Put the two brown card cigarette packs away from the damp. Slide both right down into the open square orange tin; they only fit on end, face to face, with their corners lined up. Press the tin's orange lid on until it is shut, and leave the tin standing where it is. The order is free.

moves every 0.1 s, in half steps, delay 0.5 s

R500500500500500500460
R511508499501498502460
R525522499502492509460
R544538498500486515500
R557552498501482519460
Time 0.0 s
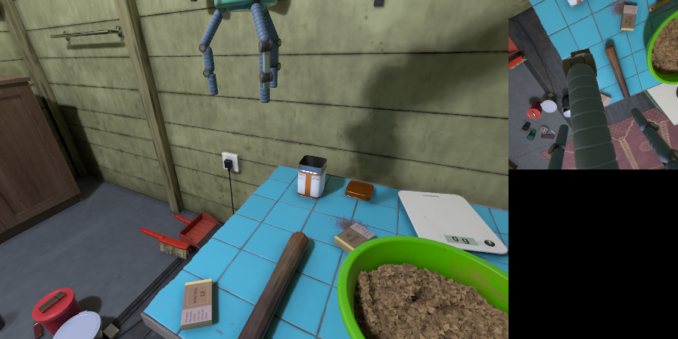C530 R499526367500600500598500482128e528358285

R568564495502480521480
R576568495501478523500
R579572494501476525500
R578572496501476525500
R579570494499476525500
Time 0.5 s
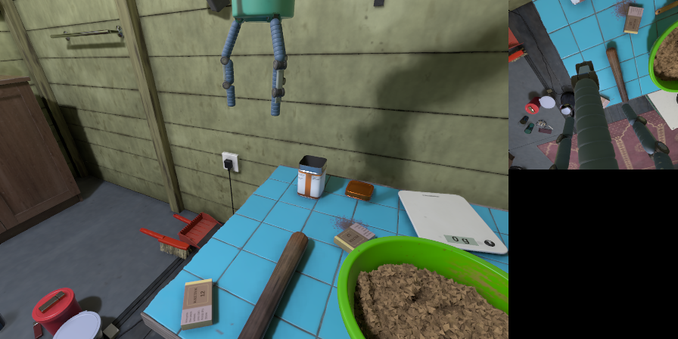C530 R505532367493600500599507489089e533360287

R578570496497476524500
R579572494497476524500
R577572493497476524500
R575574493495476524500
R571578494491476522500
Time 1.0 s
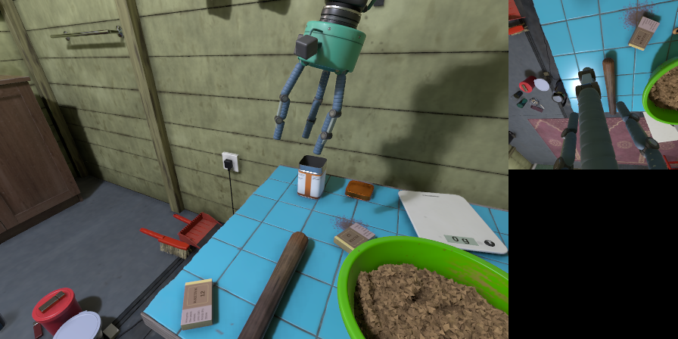C530 R527552366470595496594531512081e556376297

R564582494492476521500
R558588494492476521500
R550586494492478521500
R543580496491482518500
R537568496494484515500
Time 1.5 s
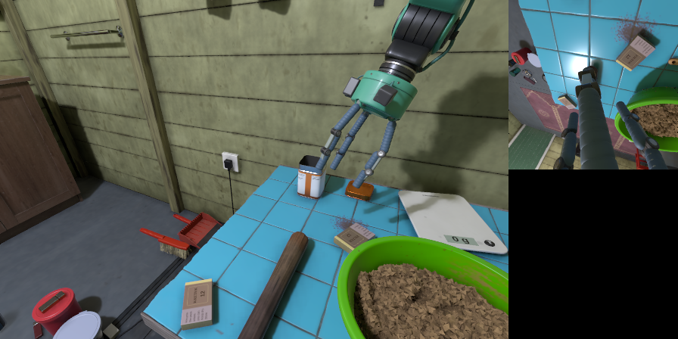C530 R547572364452586481580552529081e576402307

R533558495494486513500
R522540496495490509500
R511520499
hold
hold
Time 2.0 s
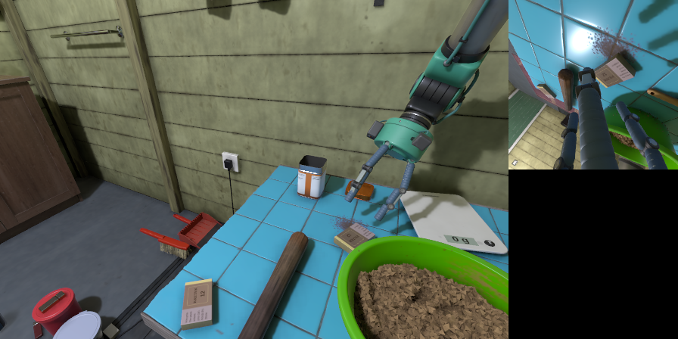C530 R559591363443575466565567537081e587431312

hold
R495512496
R491524495
R490534493500498500500
R491532495
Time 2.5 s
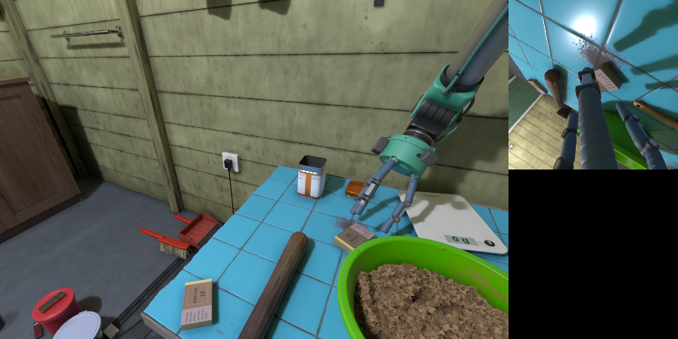C530 R563598363441570460558571539081e591447313

R491528495
R492518498
R497508497
R499504498
R499504498500500500478
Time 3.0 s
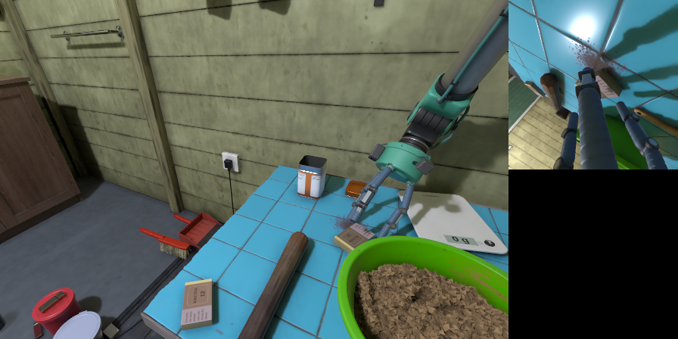C530 R562603362442571460558571540081e590451313

hold
hold
hold
hold
hold
hold
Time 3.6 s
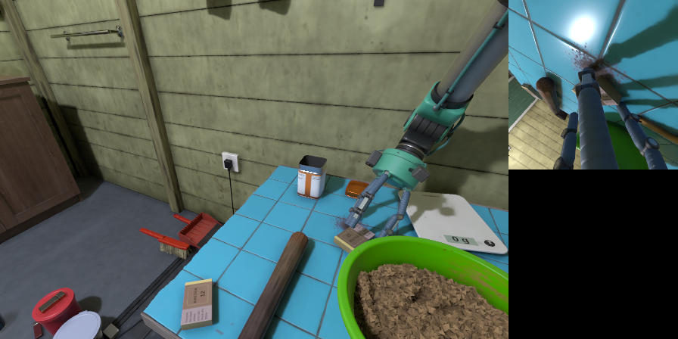C530 R561607361442571460558571540081e589454313

hold
R494492500504502493500
R488482505507504483500
R483472509510506474500
R480470513512508468500
R478470512515508465500
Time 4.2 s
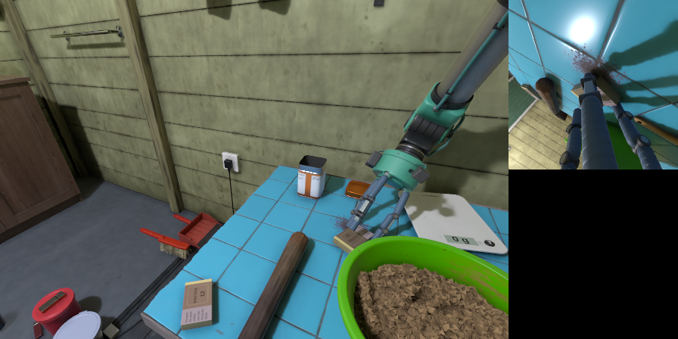C530 R561607361442571460558571540062e589454313

R478474512515506465500
R478478512513508464500
R479478515513508464500
R479480515513508464500
R480484513513508464500
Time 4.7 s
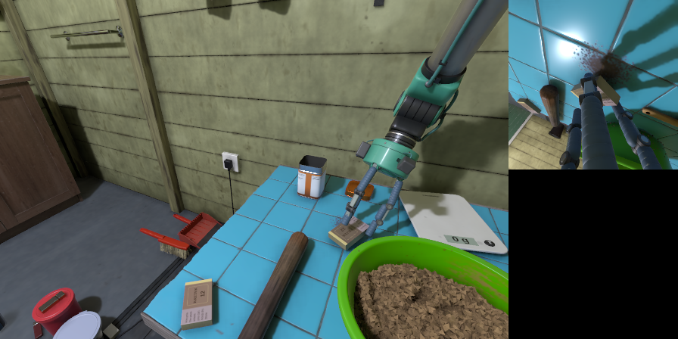C530 R557602363455584469573554542062e582438313

R480488513513508464500
R480486513515506465500
R479488515515506465500
R480492513515508465500
R480496517513508464500
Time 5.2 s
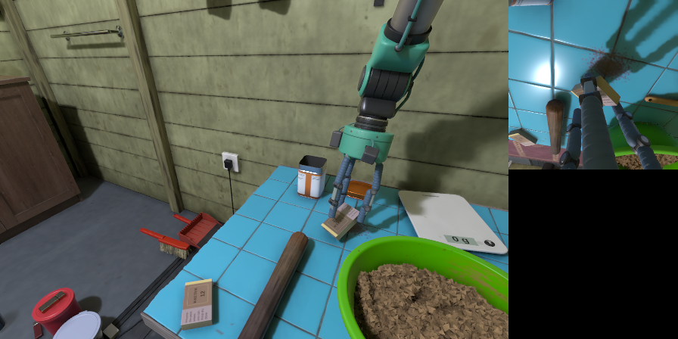C530 R551596366483597483589523541062e566418311

R481500513513508462500
R483502514515508463500
R483504514515508463500
R485506516515508463500
R485508516515508463500
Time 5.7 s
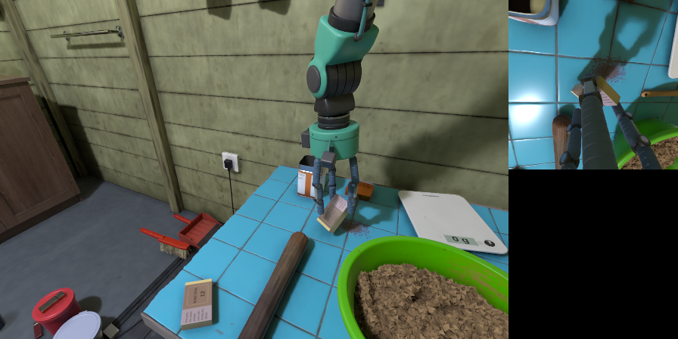C530 R546594370513599496593489535062e548411308

R485508514515508463500
R487512515515510465500
R488514513514508467500
R491514510510506472500
R494512507508504481500
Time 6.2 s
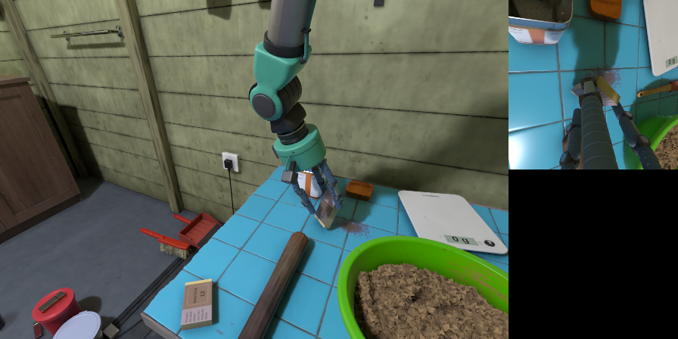C530 R541595374544590506586456525062e530419304

R497510503503502488500
R499504502
R500504500
hold
hold
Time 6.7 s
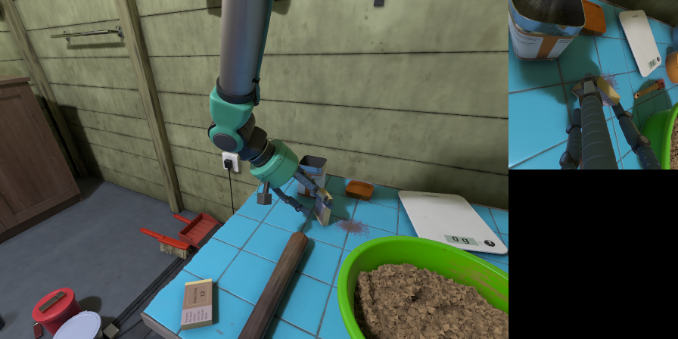C530 R537598378568573511572432513062e517438301

R502502499499500502513
hold
hold
R501502498
hold
hold
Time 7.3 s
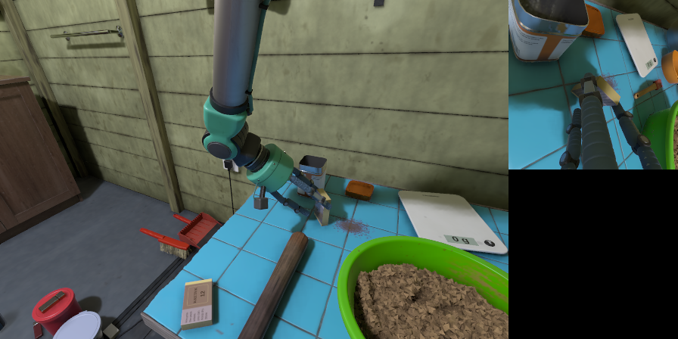C530 R537599378570570511569429512062e515443301

R502498501501500504500
R504496501499500512500
R506494502496500520500
R506492502496500528500
R506492500494500534500
R508488500494500536500
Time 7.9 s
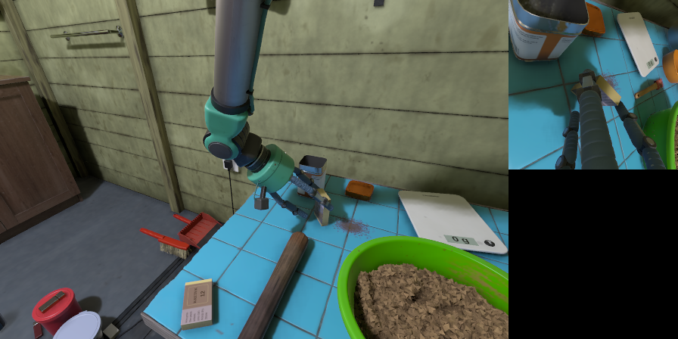C530 R537599378570571511570429512075e515443301

R508488500494500536500
R510490501493500538500
R510490501493500538500
R510490503493500538500
R510488501494500536500
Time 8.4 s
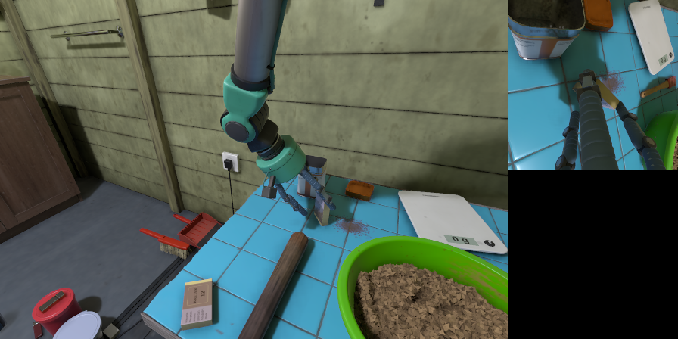C530 R538598378555583509582444514075e522431303

R512490501494502536500
R512492501495502532500
R509492505496500526500
R504496501497500518500
R501496502
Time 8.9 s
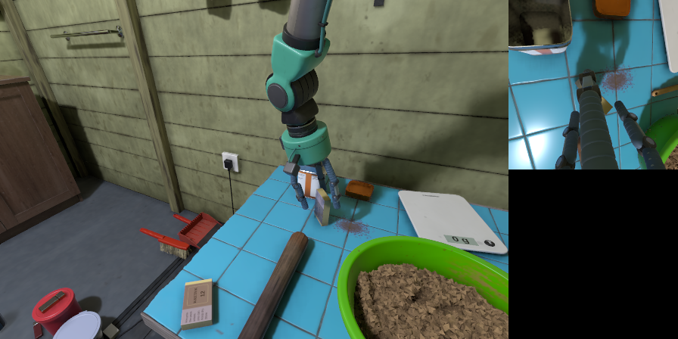C530 R540595378526597505595474516075e537417306

hold
hold
hold
hold
R499500498500500500460
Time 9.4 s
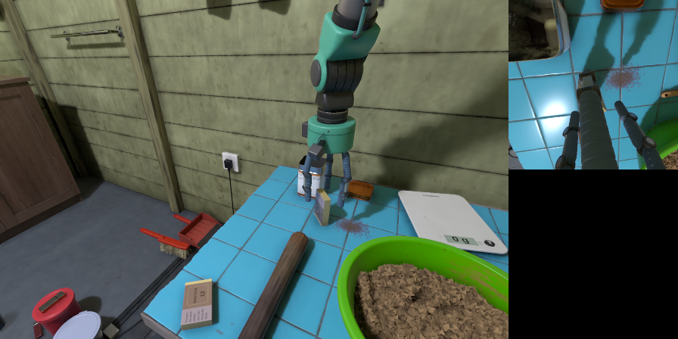C530 R543593379501600501599499516075e550412310

R498500499500500500460
R500500500500500500460
hold
R501500498500500500465
R500498500
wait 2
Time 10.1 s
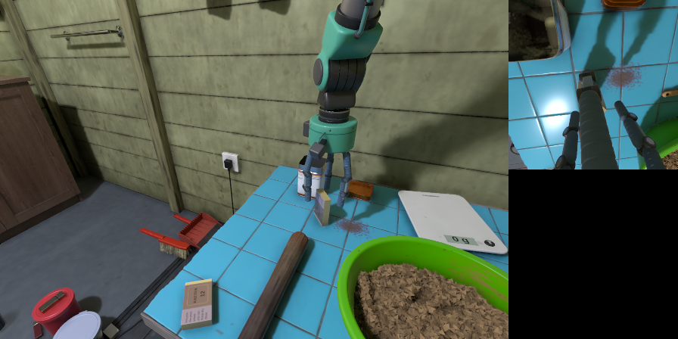C530 R543593379500600501599500516075e550412310

hold
hold
hold
hold
hold
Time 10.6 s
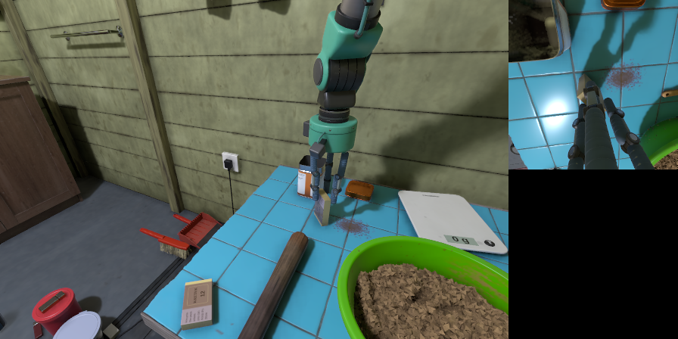C530 R543593379500600500599500516035e550412310

hold
R499484502500492500500
R500466506500484500500
R500444513500476500500
R500434515498472499500
R499424518498468499500
R498420520498464499500
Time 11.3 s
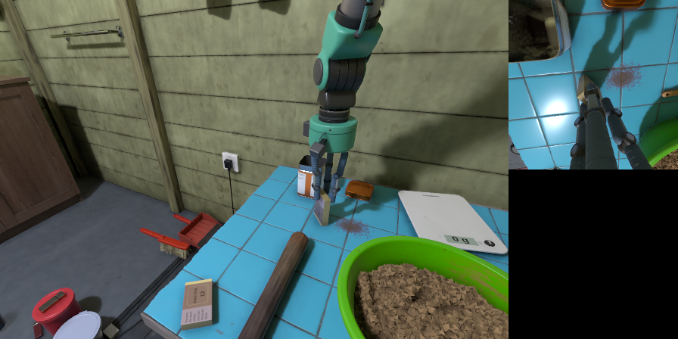C530 R543593379500600500599500516027e550412310

R499420525498462499500
R500424529498464499500
R499434539498464499500
R499448548499464502500
R499466560500464500500
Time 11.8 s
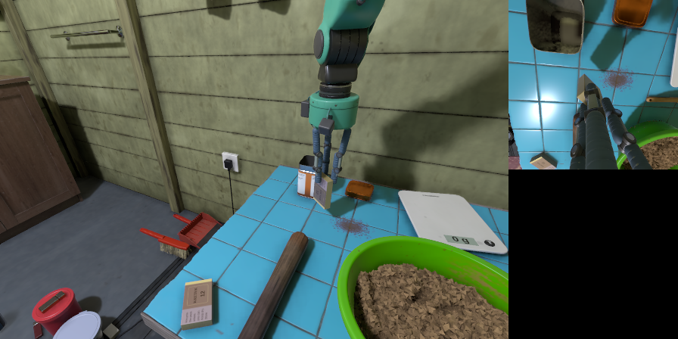C530 R543579382500600501593500537027e551401308

R499480568500464500500
R496494572500466500500
R496498570502468501500
R498500558502474501500
R499500546502480501500
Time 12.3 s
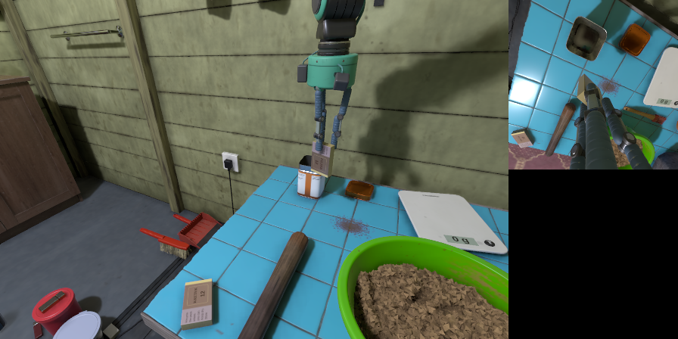C530 R542561391500600500575500566027e551392307

R501498525
hold
hold
hold
R498512501
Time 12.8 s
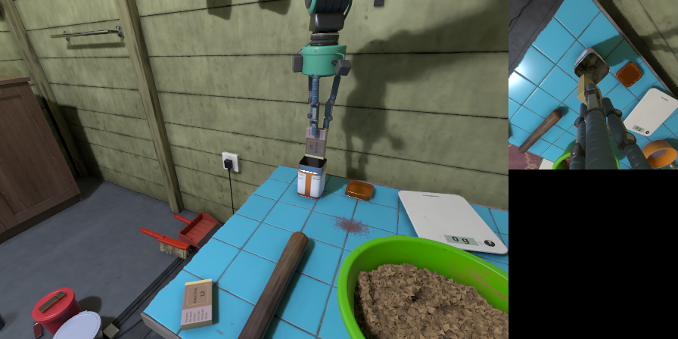C530 R542558409500600499552501585027e552402312

R496526501
R496538501
R498542501500498500500
R500550500498498501500
R499558502494500505500
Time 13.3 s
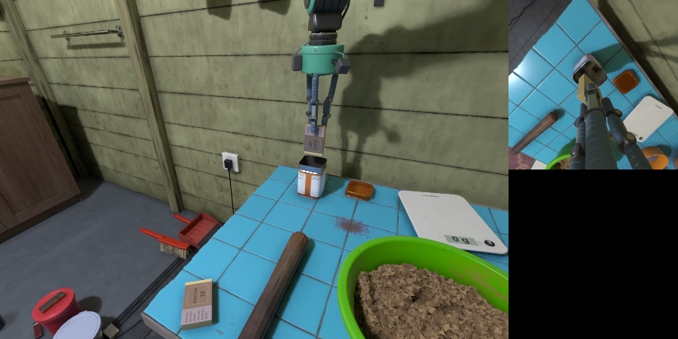C530 R542558412500600500549500587027e552404313

R500562500492500506500
R502566501490500505500
R502564501490500505500
R502560501492500506500
R500554500494500505500
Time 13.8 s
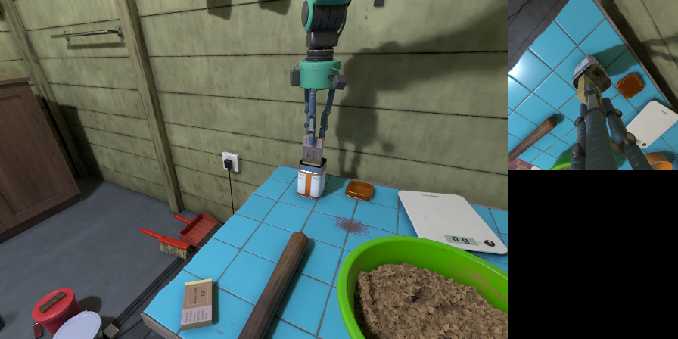C530 R541568412500600499548501588027e551413315

R499542502497500503500
R500530500
R500518500
hold
hold
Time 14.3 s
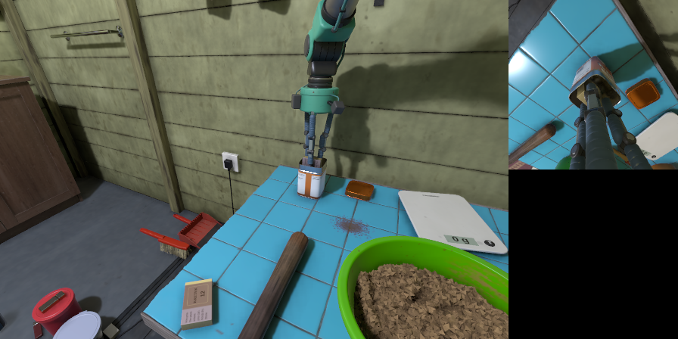C530 R541585412495599489547512587027e553434319

R501500498
hold
R500500500500500500510
R500500500500500500504
hold
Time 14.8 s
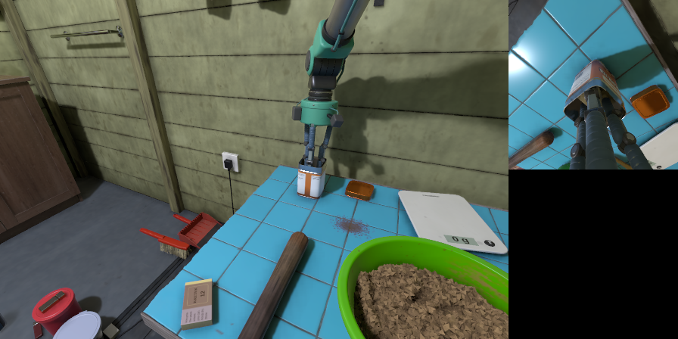C530 R541592413493599488547514587027e554442319

hold
hold
hold
hold
hold
R501484502
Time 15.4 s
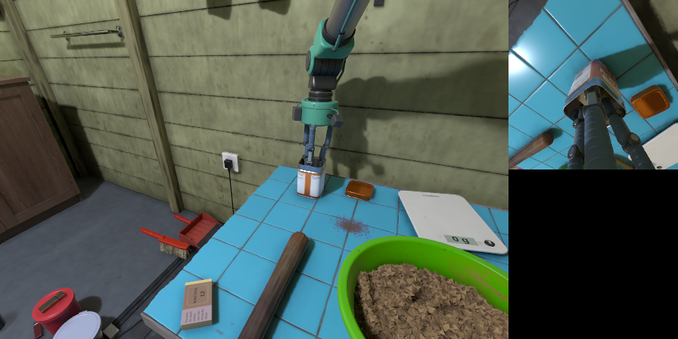C530 R541592413493599488547513587035e554442319

R501468502501500498500
R503444505505500497500
R501434504507500496500
R497430497510498495500
R486436485508496494540
R468454466501492496540
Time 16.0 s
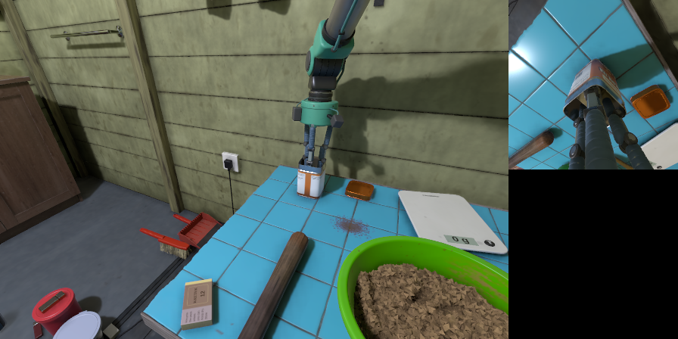C530 R541592412493599488547514587031e554442319

R455472449496490501540
R439494432488486505540
R431504423483484508540
R426512420479484508535
R426512418477482508500
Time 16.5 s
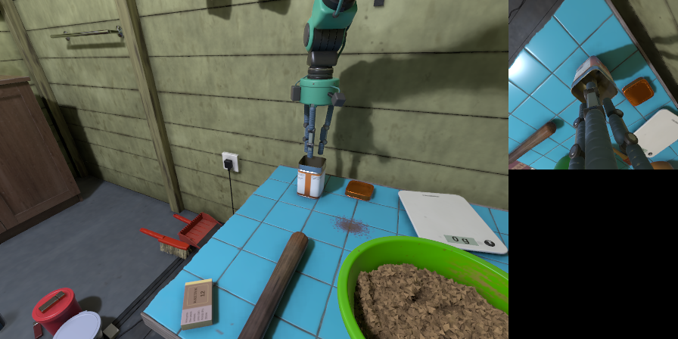C530 R540576412497600495547506588031e552421317

R426510418479482506500
R426514418479484506500
R426512418477484506500
R428512418477482506500
R426512418477482506500
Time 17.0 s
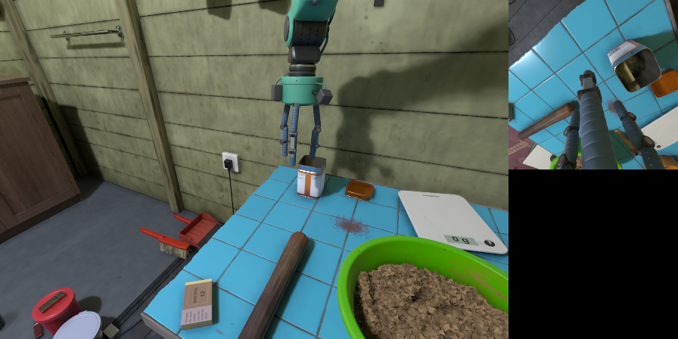C530 R525574395495599485535516592072e544413314

R426512418477484506500
R426512420478484504500
R428510420479484502500
R432514420479484502500
R433522422477484501500
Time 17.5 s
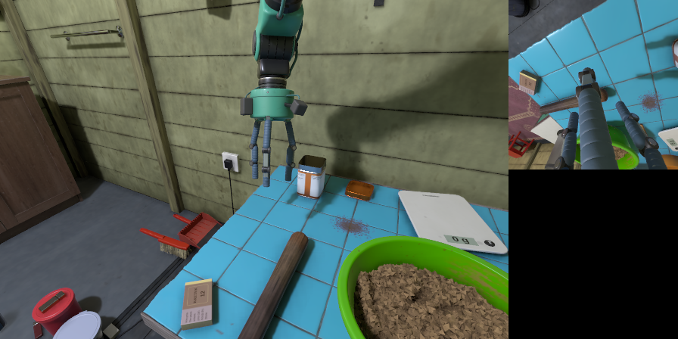C530 R505577373494594466519534592080e532416312

R436534427477484501500
R441546432479484502500
R450556442479484500500
R457560448481486501500
R468556461485488500500
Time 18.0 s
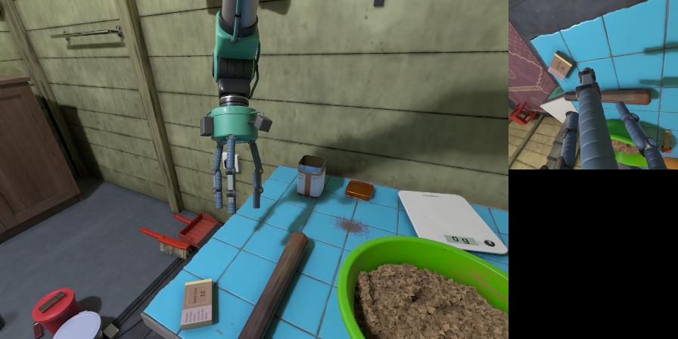C530 R487580352499586448504552586080e518423309

R476542470489492501500
R486522485494496500500
R495508494
hold
hold
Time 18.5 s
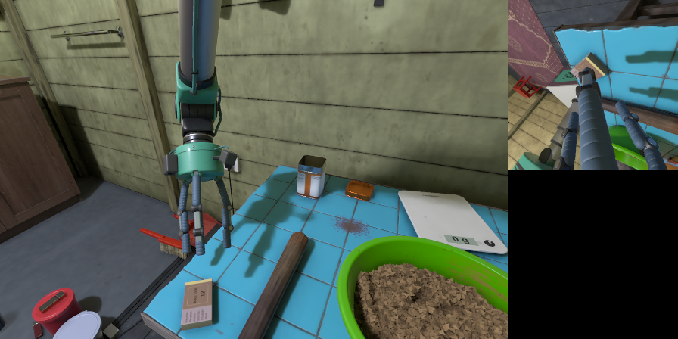C530 R472593335508574433493567574080e505445305

R501510490
R500522477
R500532473
R500532477
R501528484
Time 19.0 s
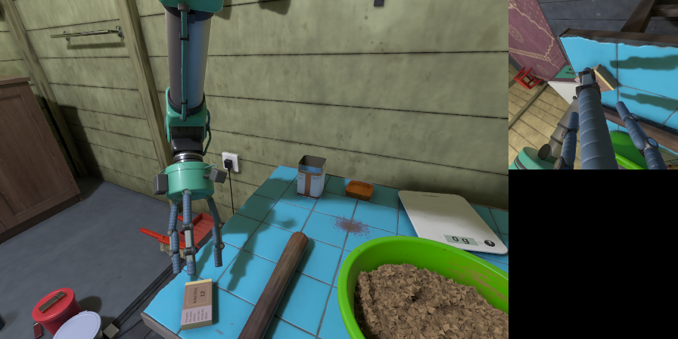C530 R469599331511570430490571570080e503456303

R501522490
hold
hold
R502504499502500501479
hold
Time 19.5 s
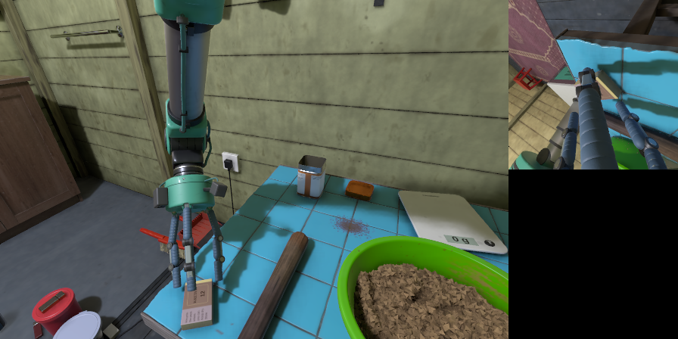C530 R469604326511570430490571570080e502458302

hold
hold
hold
R501504498
hold
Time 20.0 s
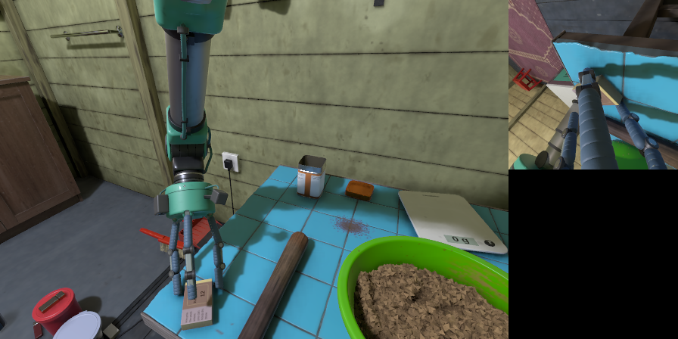C530 R469607325511571430489571570080e502459301

hold
hold
hold
R501494502505504497500
R505486506514510494500
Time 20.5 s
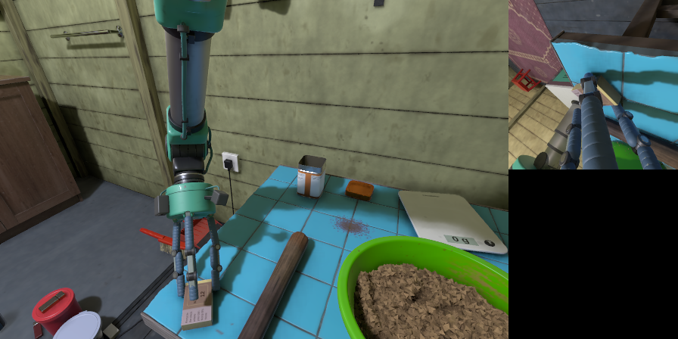C530 R469607325511571430489570570062e502459301

R507476512522514490500
R508470515527518485500
R508472517530518484500
R508474515530518484500
R509478517529518486500
R508480517529520486500
R508480517530520484500
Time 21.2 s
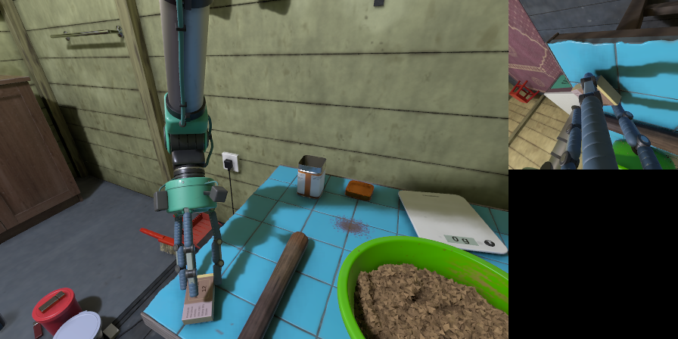C530 R470604327509578438499562578062e501449302

R509482517530518484500e490448470
R509484519530518484500
R509486519530518484500
R507488519530518484500
R509488519532518484500
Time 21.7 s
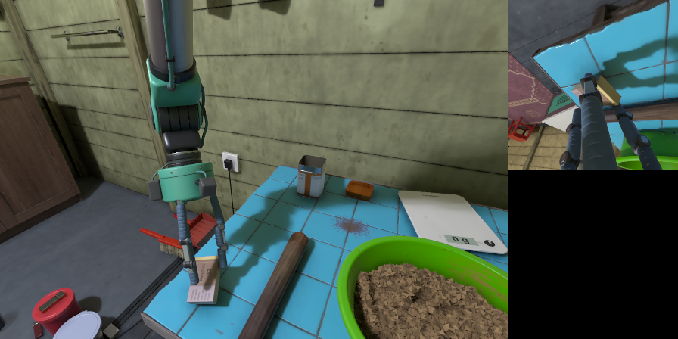C530 R472598331512591459521538590062e500427299

R511492520532518484500
R509494519530520484500
R511496520530520484500
R510498522530518484500
R510500522532518484500
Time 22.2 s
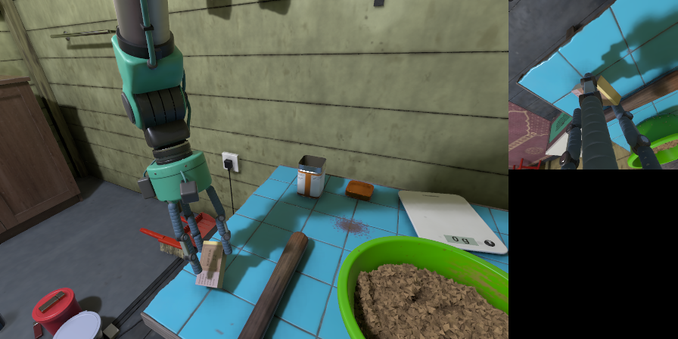C530 R475594337521597485542505591062e496414291

R510500524532520484500
R511504520530520484500
R512506522530518484500
R512508522532518484500
R512508524532518484500
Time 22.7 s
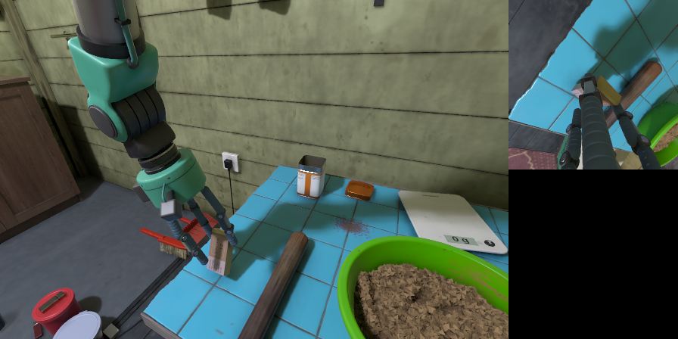C530 R477593341532595504555478581062e492414286

R512510524532520482500
R514512523530520484500
R511514520527516485500
R511514518524512488500
R509514511517508491500
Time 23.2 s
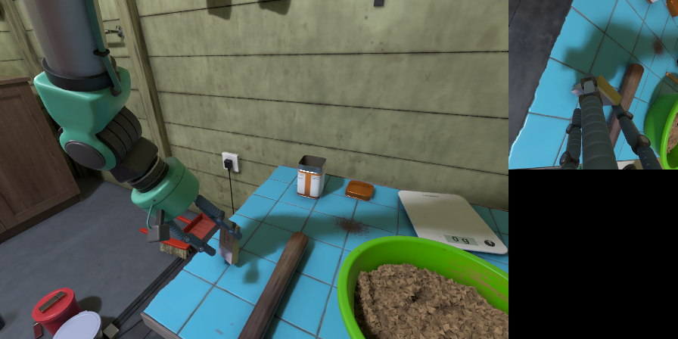C530 R480595347547586522563450560062e488421280

R505510506508506494500
hold
R500502500502500501507
hold
hold
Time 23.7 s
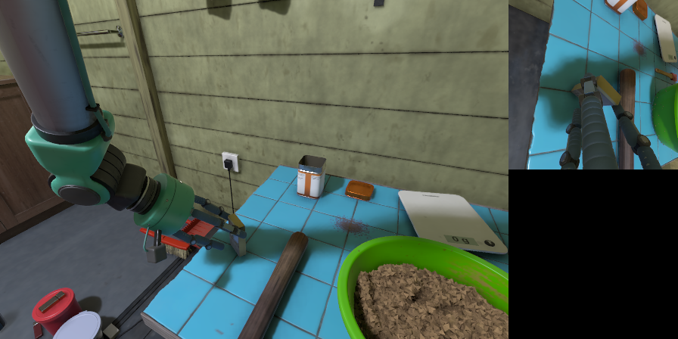C530 R483598353561573533563431536062e484436277

hold
hold
hold
hold
R500502500500500500513
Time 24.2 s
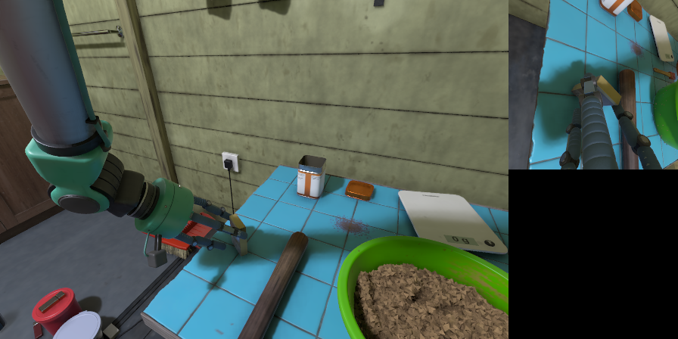C530 R483599353562570534562429533062e483439277

hold
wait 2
R502498501496500505500
R502496501495500511500
R503492503491500518500
R508492502486500525500
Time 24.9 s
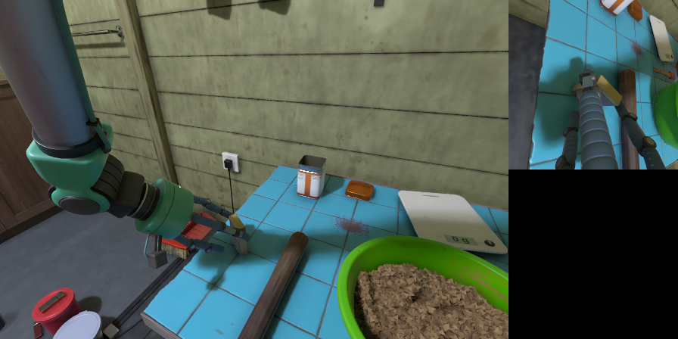C530 R483599354563570534562429533075e483440277

R509490505483500530500
R510490503482500532500
R507490504482500532500
R510490503482500532500
R510488503482500532500
